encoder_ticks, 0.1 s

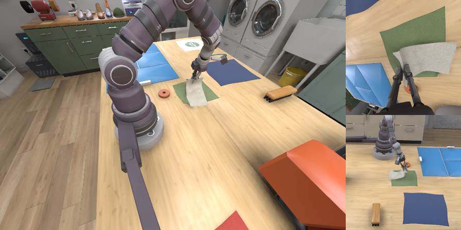R joints -8 46 5 90 -21 38 25, 286 144 74, -1 35 -94, 2 -94 -35, 4. Camera 27 -268 382, 22 60 -77, 94 -35 0
1952,2571,2103,3077,1804,2478,2329,4

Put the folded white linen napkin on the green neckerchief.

1989,2680,2130,3051,1753,2385,2305,0
